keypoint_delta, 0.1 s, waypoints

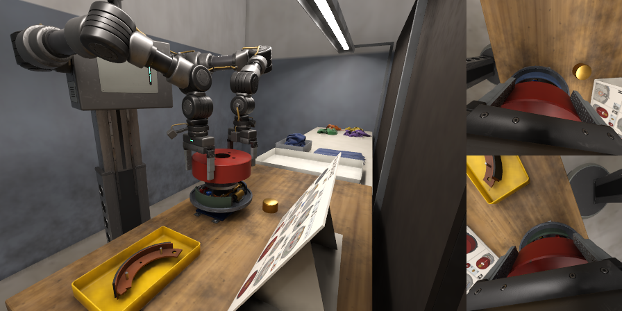R -110 251 690, 0 100 0, -70 0 71, 110. L 36 251 831, 0 100 1, 70 1 -71, 110. Base. Camera 425, 0 27 96, 100 -2 0

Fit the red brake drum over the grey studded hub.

R507536510501500506511500502 L490538491492499496500501492 B500500501
